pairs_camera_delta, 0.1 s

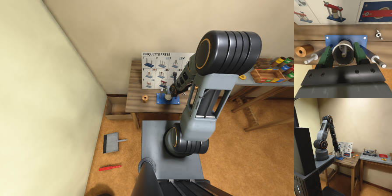R 172 -53 766, -6 3 100, 99 -13 6, 57. Base. Head 0 62. Camera 1593, 0 -47 -88

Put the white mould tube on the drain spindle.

position x=+1 y=+4 z=+7 grip=-10 | head pan=+0.0 tilt=-0.1
